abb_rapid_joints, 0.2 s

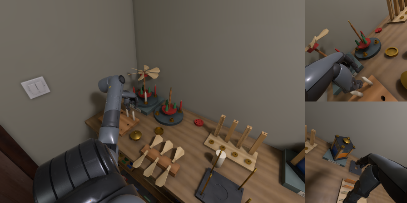R joints 64 93 -49 109 -98 67 -142, 549 -256 1149, 0 0 -100, 100 0 0, 96, tips 17 -13 122, 29 106 123, 6 107 125, -18 107 121. L joints 9 33 56 87 42 -92 -42, 391 684 944, 4 -1 -100, -100 -5 -4, 12, tips 17 -27 124, 25 -66 125, 6 -44 74, -13 -40 66. Torso joints 701. Base. Head 54 36. Camera 102 71 1472, 48 65 -59, 81 -59 0
T_ROB_R: MoveAbsJ [64.3,92.9,-49.2,109.4,-97.7,67.3,-142.4], vmax, fine, tool0;
T_ROB_R: g_MoveTo 96.0;
T_ROB_R: Set_thumb [16.8,-12.7,121.9];
T_ROB_R: Set_index [29.1,106.0,123.5];
T_ROB_R: Set_middle [5.6,107.0,124.6];
T_ROB_R: Set_ring [-18.0,106.8,121.1];
T_ROB_L: MoveAbsJ [8.7,33.1,56.3,86.7,41.8,-91.7,-42.2], vmax, fine, tool0;
T_ROB_L: g_MoveTo 11.7;
T_ROB_L: Set_thumb [17.1,-26.6,123.5];
T_ROB_L: Set_index [25.2,-65.9,124.5];
T_ROB_L: Set_middle [5.6,-43.6,74.5];
T_ROB_L: Set_ring [-13.1,-40.0,66.4];
Set_torso [700.9];
Set_base [0.0,0.0,0.0];
Set_head [53.9,36.0];

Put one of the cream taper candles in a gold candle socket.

T_ROB_L: MoveAbsJ [7.9,31.6,55.7,86.5,41.2,-89.9,-43.0], vmax, fine, tool0;
T_ROB_L: Set_thumb [17.1,-26.4,123.5];
T_ROB_L: Set_index [25.1,-66.0,124.5];
T_ROB_L: Set_middle [5.6,-43.7,74.6];
T_ROB_L: Set_ring [-13.3,-40.0,66.2];
Set_head [53.8,36.0];
